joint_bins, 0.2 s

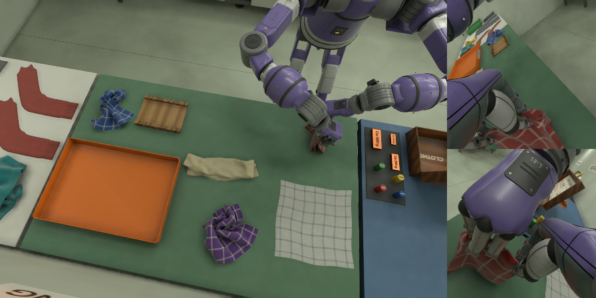R joints 106 33 -79 86 105 -64 -45, 531 -26 122, 1 2 -100, -1 100 2, 0, tips 16 36 125, 21 52 126, 4 50 126, -12 47 122. L joints 114 33 -91 106 97 -54 -22, 446 -27 122, 0 3 -100, 0 100 3, 1, tips 13 -34 125, 21 -48 125, 4 -51 125, -12 -48 122. Torso joints 398. Base. Camera 994 -334 971, -37 -5 -93, -19 98 2

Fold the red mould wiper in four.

124 133 131 126 131 127 119 0 128 128 128 128 128 128 128 128 128 128 128 128 128 118 127 121 124 127 131 0 128 128 128 128 128 128 128 128 128 128 128 128 128 128 128 128
